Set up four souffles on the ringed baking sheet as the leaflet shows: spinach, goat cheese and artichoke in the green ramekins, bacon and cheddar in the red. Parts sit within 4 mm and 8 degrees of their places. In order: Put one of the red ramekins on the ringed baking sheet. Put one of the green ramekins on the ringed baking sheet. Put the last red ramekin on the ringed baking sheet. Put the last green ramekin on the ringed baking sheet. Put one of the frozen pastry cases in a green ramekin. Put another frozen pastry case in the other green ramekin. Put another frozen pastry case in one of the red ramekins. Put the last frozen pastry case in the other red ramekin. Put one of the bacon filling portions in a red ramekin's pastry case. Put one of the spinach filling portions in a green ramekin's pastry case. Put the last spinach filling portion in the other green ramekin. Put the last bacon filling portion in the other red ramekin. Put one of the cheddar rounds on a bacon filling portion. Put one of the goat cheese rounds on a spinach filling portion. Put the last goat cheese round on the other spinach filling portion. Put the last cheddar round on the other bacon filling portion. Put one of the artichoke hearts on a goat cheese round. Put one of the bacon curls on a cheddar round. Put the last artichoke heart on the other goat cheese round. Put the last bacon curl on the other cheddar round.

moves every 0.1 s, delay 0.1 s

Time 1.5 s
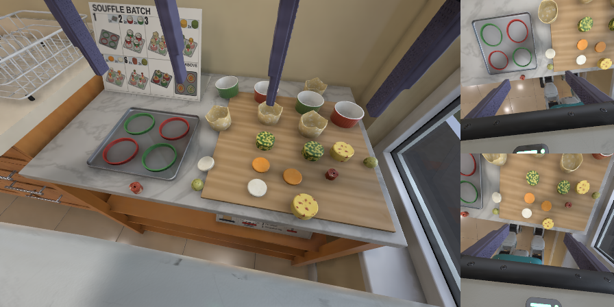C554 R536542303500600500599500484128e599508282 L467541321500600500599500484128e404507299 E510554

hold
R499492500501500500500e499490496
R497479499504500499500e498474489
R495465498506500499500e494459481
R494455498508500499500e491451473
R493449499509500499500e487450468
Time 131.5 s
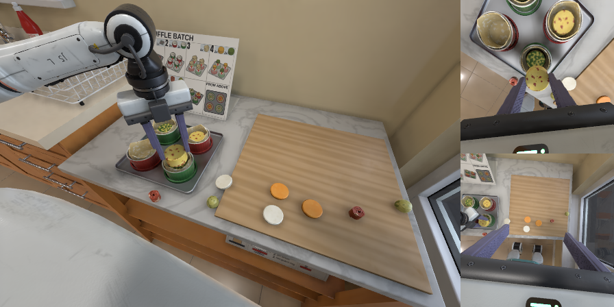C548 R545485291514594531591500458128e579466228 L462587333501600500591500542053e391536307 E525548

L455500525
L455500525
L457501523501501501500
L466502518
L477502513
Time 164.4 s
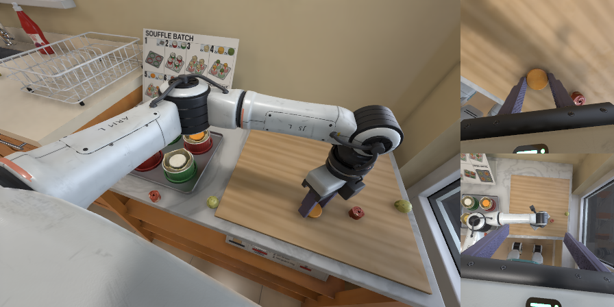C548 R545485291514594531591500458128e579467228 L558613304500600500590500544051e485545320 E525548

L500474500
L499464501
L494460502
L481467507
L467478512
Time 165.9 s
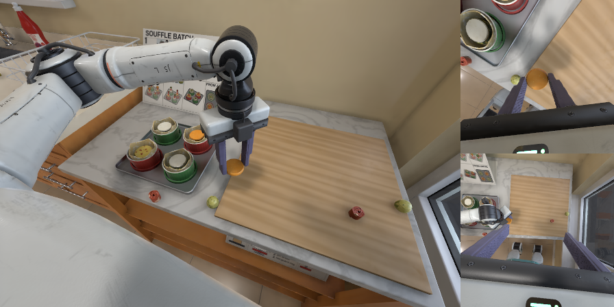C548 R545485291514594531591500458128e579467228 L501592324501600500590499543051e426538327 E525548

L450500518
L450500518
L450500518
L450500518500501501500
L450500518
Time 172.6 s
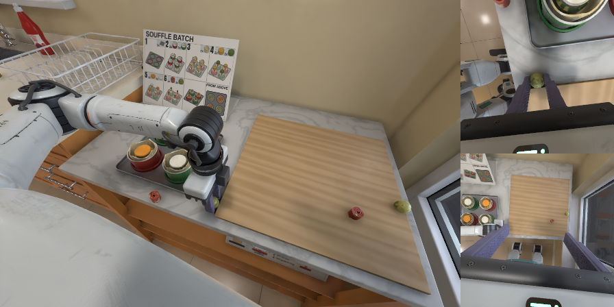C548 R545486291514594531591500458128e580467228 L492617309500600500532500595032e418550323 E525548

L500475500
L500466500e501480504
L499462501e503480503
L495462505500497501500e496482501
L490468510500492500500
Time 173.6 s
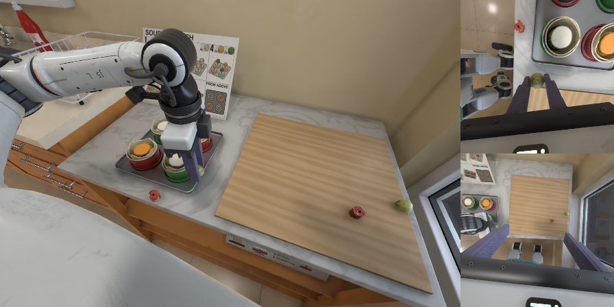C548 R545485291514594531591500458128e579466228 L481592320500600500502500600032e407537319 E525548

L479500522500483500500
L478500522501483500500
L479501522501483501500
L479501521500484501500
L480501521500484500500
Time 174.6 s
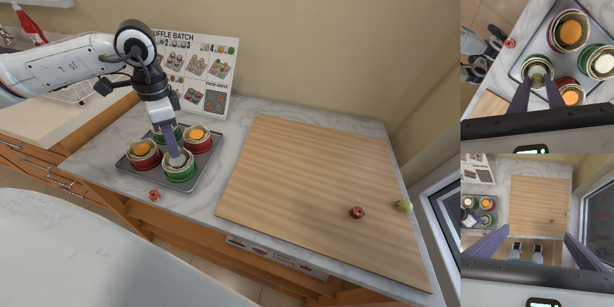C548 R545485291514594531591500458128e579466228 L464593337500600500457501590032e395538310 E525548

hold
hold
L500511500
L500521500e498502498
L500521500499500499500
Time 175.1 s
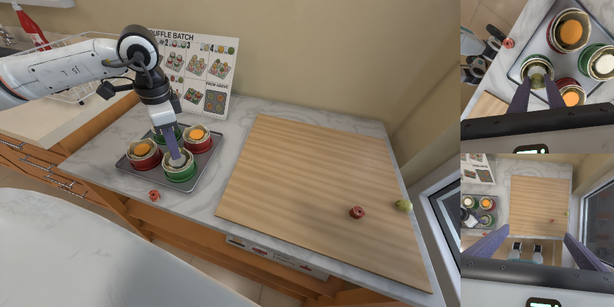C548 R545485291514594531591500458128e579467228 L464598337499600500457499590032e395539310 E525548

L500515500499500499508
L500508499500500500500
L500502500
hold
hold
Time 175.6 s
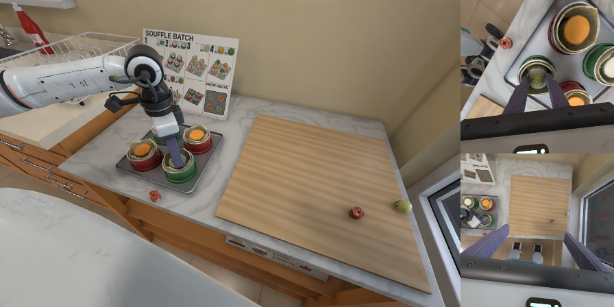C548 R545485291514594531591500458128e579467228 L464603337500600500457500590040e394540309 E525548

hold
L500488500
L499477498
L495472491499497502503
L489473481498494504500
L483482470496491506500
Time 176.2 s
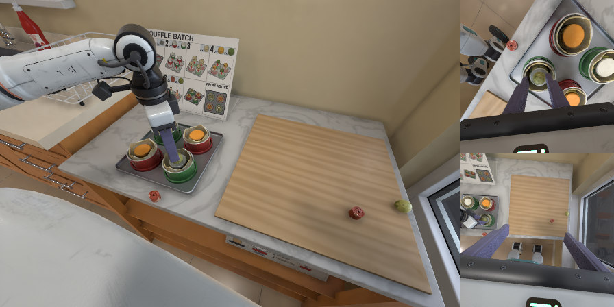C548 R545486291514594531591500458128e579467228 L461592333497600499453500588042e394537309 E525548

L479494462495488508500
L477504460494487509500
L479511462494488508500
L484522471495491506500
L491530483497495503500
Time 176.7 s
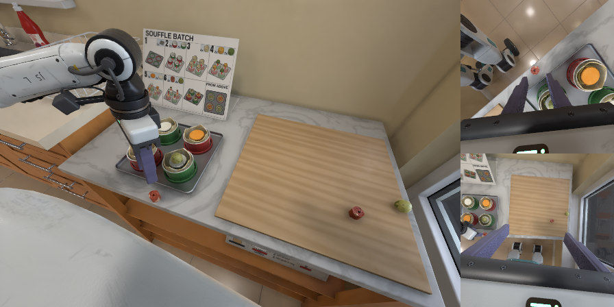C548 R545485291514594531591500458128e579467228 L451595314485598488436499576043e388538303 E525548

L496529492498498501500
L499522498
L500512500
hold
hold
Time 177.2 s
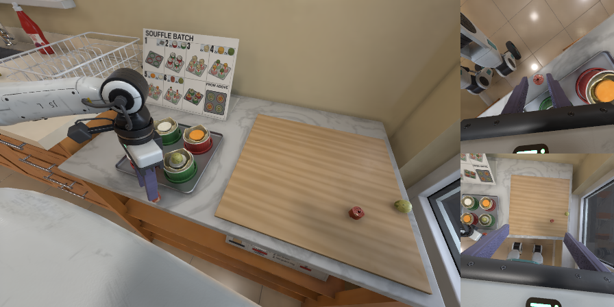C548 R545485291514594531591500458128e579467228 L450605311485598486434500575043e387540302 E525548

hold
L500508501500500500497
L500516501
L500519500
L500517500
L500514501500500500497
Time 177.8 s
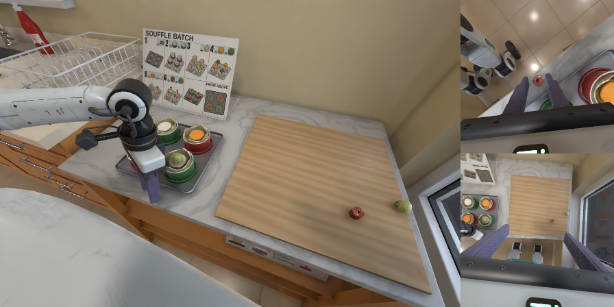C548 R545485291514594531591500458128e579467228 L450611312484598486434500575040e388541302 E525548

L500510501
L500506500500500500497
hold
L500500500501500500497
hold
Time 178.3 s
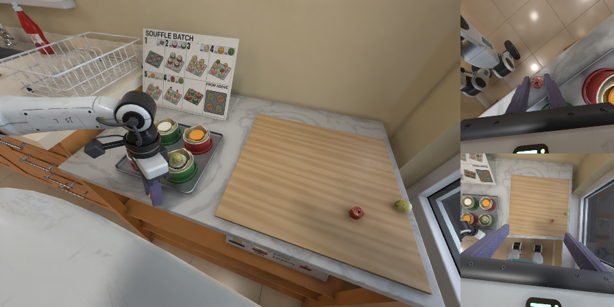C548 R545485291514594531591500458128e579467228 L450615312484598486434500575031e388542302 E525548

L500500500500500500497
hold
L500500500500500500497
hold
hold
L500487500
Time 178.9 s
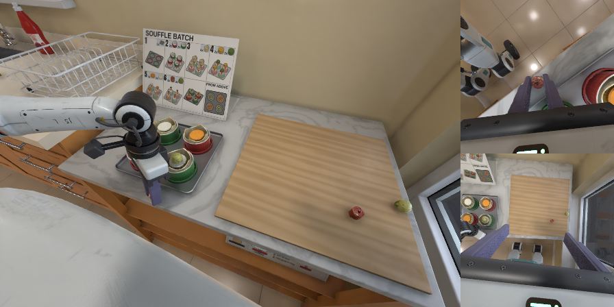C548 R545485291514594531591500458128e579467228 L450615312484598487434500575028e388542302 E525548

L500473500e499491500
L500464500e499489500
L499461501e500490501
L498460504499501500500
L495463511499503500500
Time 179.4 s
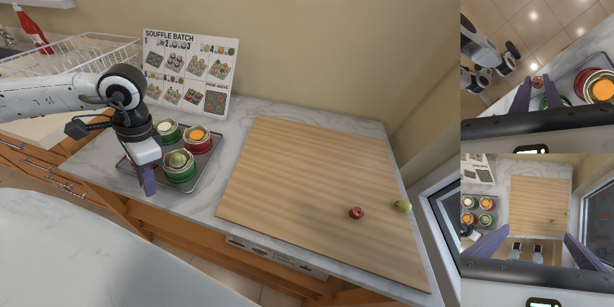C548 R545486291514594531591500458128e579467228 L449598312484598487434500575028e387537302 E525548

L488474525499506500500
L482487539500509501500
L478495546500510501500
L478499547500511500500
L477502547501511500500
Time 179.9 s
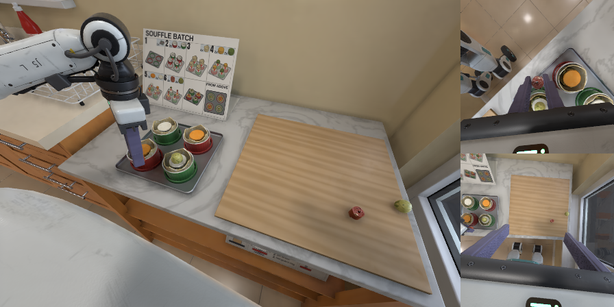C548 R545485291514594531591500458128e579467228 L441588330483598488446501584028e388536303 E525548

L479505545501510501500
L484510534501507501500
L491514521501505501500
L495510509
L499503503
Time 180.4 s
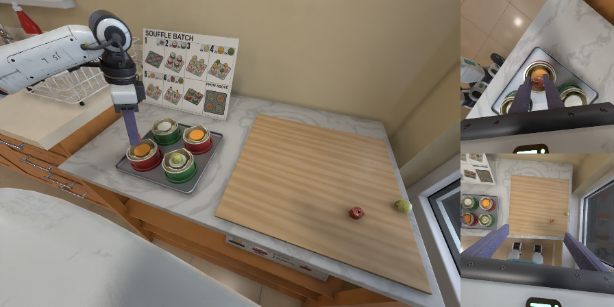C548 R545485291514594531591500458128e579467228 L433593347481598490458501591028e390537305 E525548

hold
L500500500
L500502500
L500512500
L500521500
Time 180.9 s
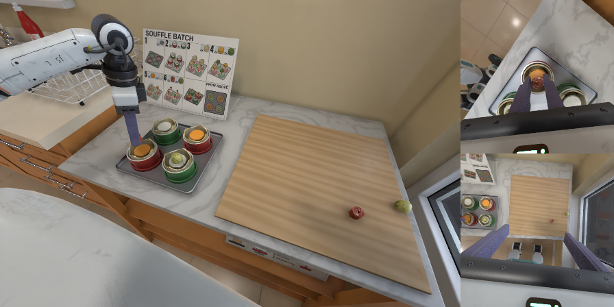C548 R545485291514594531591500458128e579467228 L433594348481598491458500591028e389538304 E525548

L500520500
L500514500500500499508
L500507500
hold
hold
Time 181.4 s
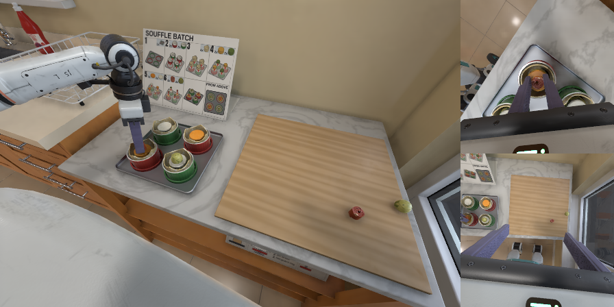C548 R545485291514594531591500458128e579467228 L433602348481598491458500591036e389539304 E525548

L500500500
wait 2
L501486500
L505473501500500500510
L520472502501497499500
L535478503501494498500e519494520
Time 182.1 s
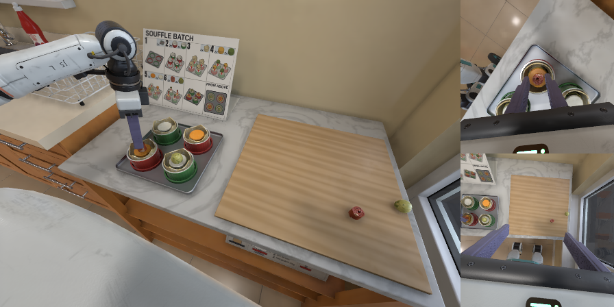C548 R545485291514594531591500458128e579467228 L436593348482598492456500590036e391538306 E525548

L547488504501492498500e527496526
L553496505501491498500e532498528
L556500505501491498500e535497526
Re502499500 L556500505502492497500e535492523
L556501505502492497500e536495520
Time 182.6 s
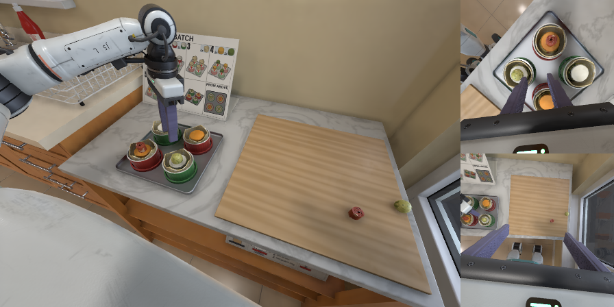C548 R545486291514594531591500458128e580467228 L465590351488599491442500582046e409536320 E525548

L555500505502491497500e540498519
L556500505502491497500e540498516
L556500505502491497500
L556500506503491497500
L555501506503491498500
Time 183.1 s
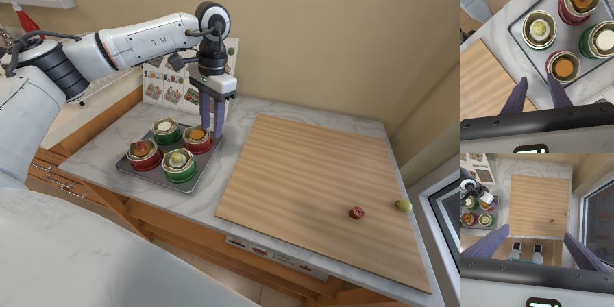C548 R545485291514594531591500458128e579467228 L495590354493600493429500571046e432534329 E525548

L555500506503491498500
L555500506503492497500
L555500505503492497500
L555500506503491498500
L555500506503491498500
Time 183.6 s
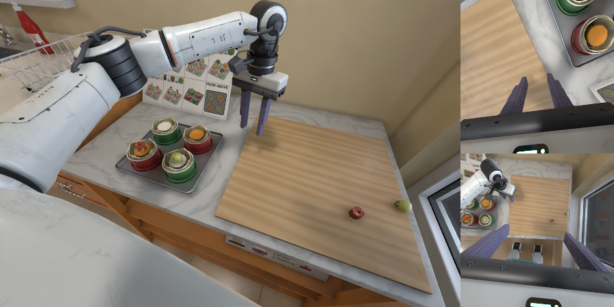C548 R545485291514594531591500458128e579467228 L526590357497600496418500558046e460533329 E525548

L553501506503492498500
L542500505503493498500
L530500504503495499500
L516500504
L505500502
